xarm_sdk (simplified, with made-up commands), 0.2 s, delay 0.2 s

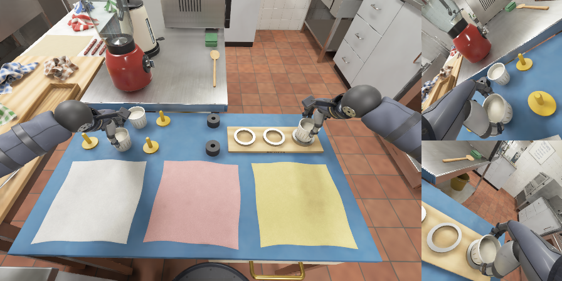R 576 -331 943, 0 0 -100, 100 -9 0, 60, tips 15 10 125, 24 84 125, 6 85 125, -10 43 56, -22 42 51. L 553 312 919, 0 0 -100, -99 -17 0, 59, tips 16 -10 124, 24 -84 125, 6 -85 125, -10 -43 56, -22 -42 51. Base. Head 0 52. Camera 126 0 1437, 62 0 -79, 0 -100 0
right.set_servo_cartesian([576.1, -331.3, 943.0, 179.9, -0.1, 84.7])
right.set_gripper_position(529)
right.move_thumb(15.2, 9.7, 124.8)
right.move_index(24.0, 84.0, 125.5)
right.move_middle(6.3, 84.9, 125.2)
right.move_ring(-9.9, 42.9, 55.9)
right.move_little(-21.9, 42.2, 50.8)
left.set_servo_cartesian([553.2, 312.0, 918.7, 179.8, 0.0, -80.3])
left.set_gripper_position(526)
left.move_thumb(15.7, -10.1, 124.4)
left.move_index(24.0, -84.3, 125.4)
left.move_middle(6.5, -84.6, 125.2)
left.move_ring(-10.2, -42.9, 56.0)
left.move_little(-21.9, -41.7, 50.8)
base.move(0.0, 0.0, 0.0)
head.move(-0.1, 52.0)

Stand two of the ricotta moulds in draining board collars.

right.set_servo_cartesian([576.2, -331.8, 931.3, 179.9, -0.1, 84.6])
right.set_gripper_position(396)
right.move_thumb(15.2, 18.5, 124.3)
right.move_index(23.6, 79.3, 125.4)
right.move_middle(6.4, 80.2, 125.4)
right.move_ring(-10.1, 43.1, 55.8)
right.move_little(-21.5, 42.2, 50.7)
left.set_servo_cartesian([553.1, 312.1, 918.7, 179.8, 0.0, -80.3])
left.set_gripper_position(394)
left.move_thumb(16.9, -19.1, 124.6)
left.move_index(23.6, -79.4, 125.4)
left.move_middle(6.5, -79.8, 124.5)
left.move_ring(-10.6, -42.4, 55.7)
left.move_little(-21.5, -41.7, 50.7)
head.move(-0.1, 51.8)
